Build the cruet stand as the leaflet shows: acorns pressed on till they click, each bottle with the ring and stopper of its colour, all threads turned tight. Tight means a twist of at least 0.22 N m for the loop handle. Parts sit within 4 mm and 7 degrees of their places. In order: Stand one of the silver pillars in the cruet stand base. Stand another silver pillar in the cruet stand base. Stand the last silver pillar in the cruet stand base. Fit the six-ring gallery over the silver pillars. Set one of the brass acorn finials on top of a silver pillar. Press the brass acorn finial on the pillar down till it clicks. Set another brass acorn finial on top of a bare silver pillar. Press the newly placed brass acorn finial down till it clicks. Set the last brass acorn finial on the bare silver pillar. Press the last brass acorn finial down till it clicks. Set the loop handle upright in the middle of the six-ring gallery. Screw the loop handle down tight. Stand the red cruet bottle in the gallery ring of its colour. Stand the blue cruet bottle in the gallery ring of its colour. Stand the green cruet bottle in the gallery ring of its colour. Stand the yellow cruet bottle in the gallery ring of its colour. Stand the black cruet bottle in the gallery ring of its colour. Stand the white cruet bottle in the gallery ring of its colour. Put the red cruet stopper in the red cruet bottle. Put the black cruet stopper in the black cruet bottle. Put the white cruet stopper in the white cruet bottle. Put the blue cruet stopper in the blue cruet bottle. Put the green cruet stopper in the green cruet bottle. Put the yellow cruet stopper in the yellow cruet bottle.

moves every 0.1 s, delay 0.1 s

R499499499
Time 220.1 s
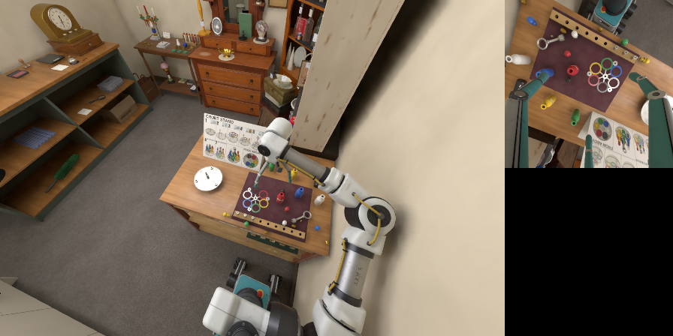C557 R522680361500600500407500536175t500404700i583548700m417548700e582622293

B500503500
B499510500
B498520500
B497531500
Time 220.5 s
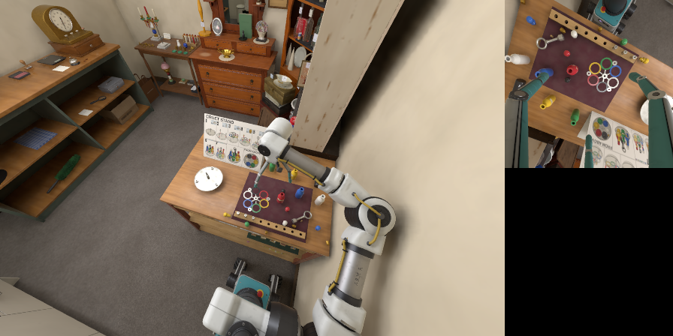C557 R520679362499600500407499537175t500404700i583548700m417548700e579622294

B496542501
B494551501
R495499501 B494558501
B493563500
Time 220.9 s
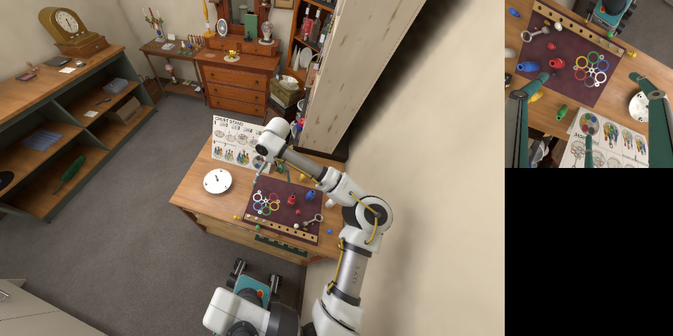C556 R519680362500600500407500536175t500404700i583548700m417548700e581622294

B493566500
B493569501
B493571501
B492571501
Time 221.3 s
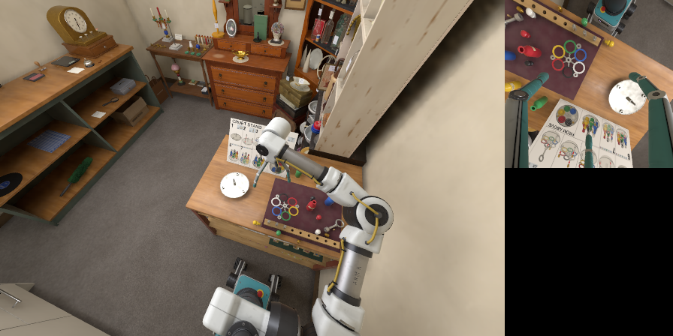C557 R521680361500600500407500537175t500404700i583548700m417548700e583622292

B492570501
B493566501
B494561501
B495554501
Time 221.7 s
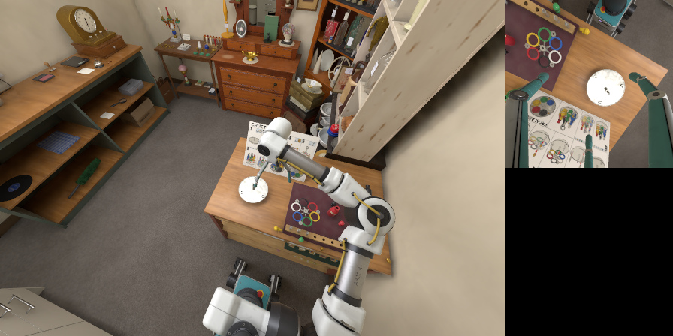C557 R522680361500600500407500536175t500404700i583548700m417548700e583622292

B495547501
B496538500
B497529500
B498518500
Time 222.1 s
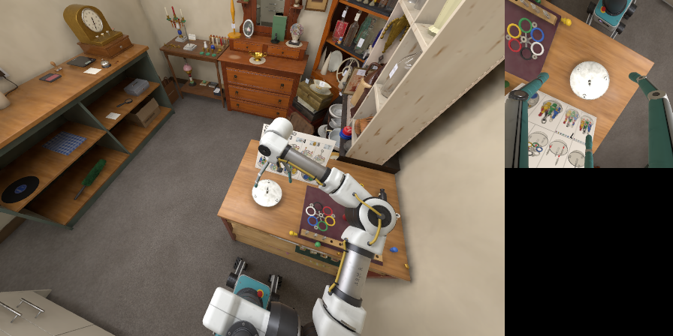C557 R523680361500600500407500536175t500404700i583548700m417548700e586622291

hold
hold
hold
hold
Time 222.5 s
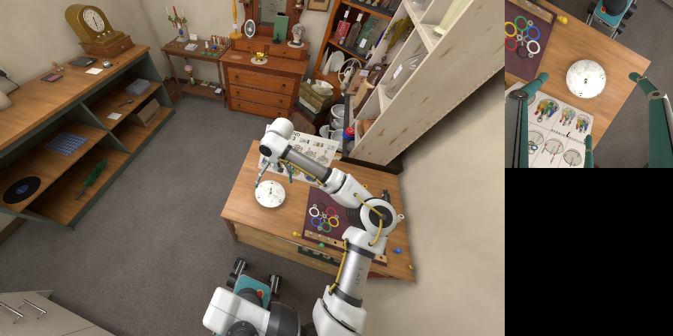C557 R523679361500600500407500537175t500404700i583548700m417548700e584622292

hold
hold
hold
hold
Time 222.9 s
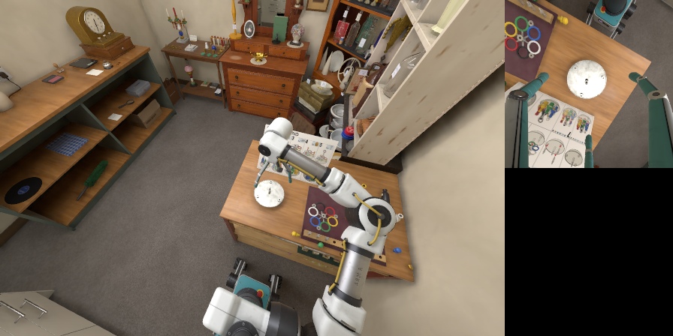C557 R522680361500600500407500536175t500404700i583548700m417548700e582622293

hold
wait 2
R498495499e500505502
R498490499e500508503
R498482498e498506504
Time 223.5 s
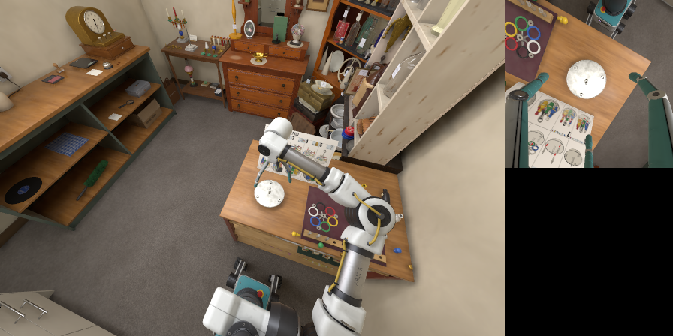C557 R522679361500600500407500536175t500404700i583548700m417548700e582623293

R498476498e496499502
R498470498501500499500e494493501
R499466499e493489500
R499463500e491486500
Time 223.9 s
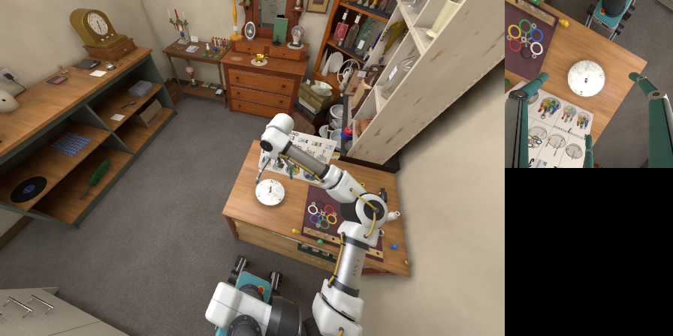C557 R524679368500600500407500536175t500404700i583548700m417548700e583629300

R499466500500500500500e491484500
R498468499e492482499
R498472499e494482499
R499471499e494481499
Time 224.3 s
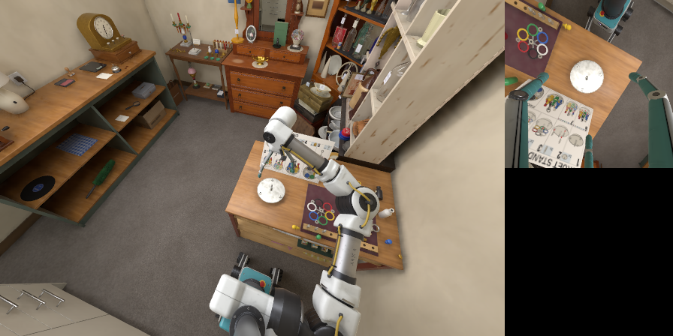C557 R527677375500600501407500536175t500404700i583548700m417548700e583633307

R499471500e493481500
R499471500e493480500
R498475500e494482500
R498477500e495483500
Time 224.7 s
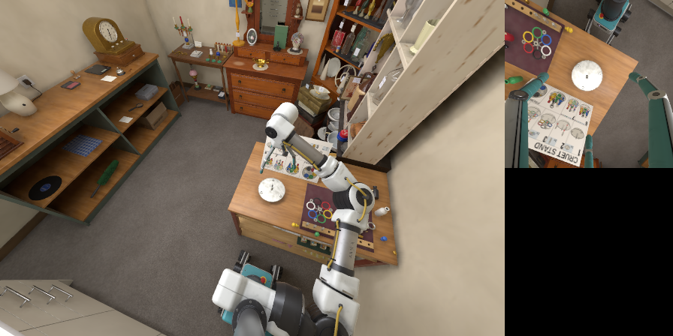C557 R529677380500600500407500536175t500404700i583548700m417548700e583635312

R499476500500500500500e495484501
R499474499e495483501
R499475499e496483501
R499474499e496483501
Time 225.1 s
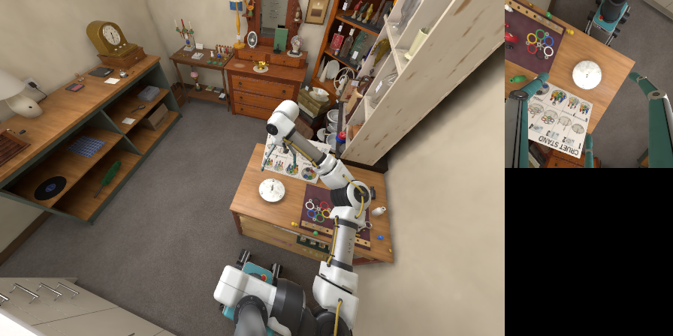C557 R531678383500600500407500536175t500404700i583548700m417548700e583638315

R498474500e496482501
R498472500e494482502
R498475499e495484503
R498478499e496486503
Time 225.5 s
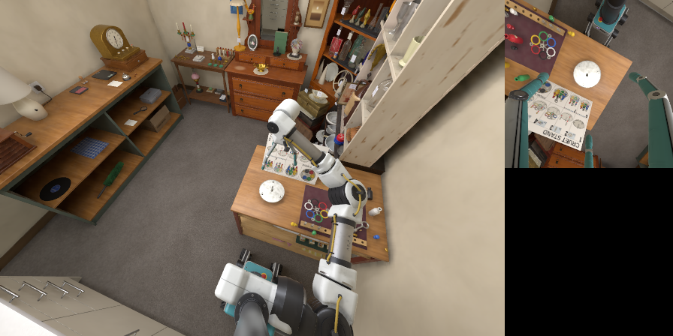C557 R532678386500600500407500536175t500404700i583548700m417548700e582641318

R498481499e498487502
R499486499
R499493499
hold
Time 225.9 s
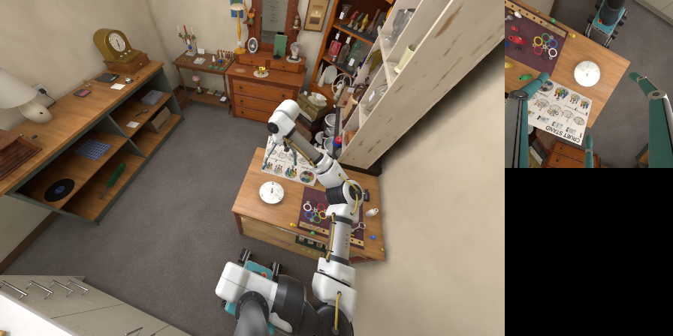C557 R532680387500600500407500536175t500404700i583548700m417548700e582645319

hold
hold
hold
hold
hold
